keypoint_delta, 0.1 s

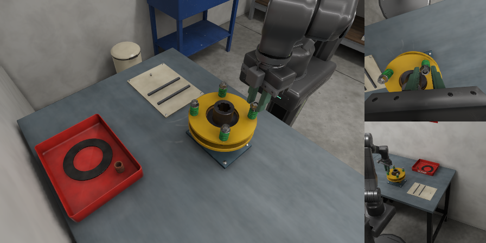R 184 410 405, 0 100 0, 50 0 -87, 25. Base. Camera 581, -1 77 64, 100 1 0

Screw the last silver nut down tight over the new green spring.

R500500501506500482494499515 B500500500
